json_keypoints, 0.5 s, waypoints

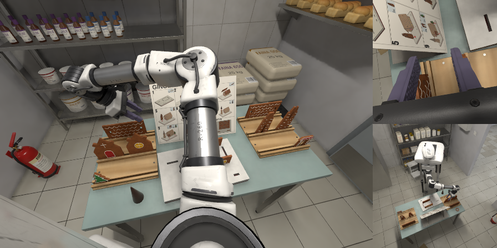R 603 350 219, 37 -49 -79, -86 -51 -9, 42. Base. Head 19 47. Camera 245 26 637, 64 22 -73, 32 -95 0
{"arm": {"points": [558.3, 408.4, 314.4, 629.2, 365.8, 222.1, 576.1, 334.3, 216.7]}, "base": [0.0, 0.0, 0.000], "head": [0.331, 0.821]}

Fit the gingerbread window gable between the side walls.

{"arm": {"points": [502.5, 476.6, 299.9, 568.8, 425.8, 208.4, 515.5, 394.2, 208.2]}, "base": [-0.1, 0.1, 0.000]}
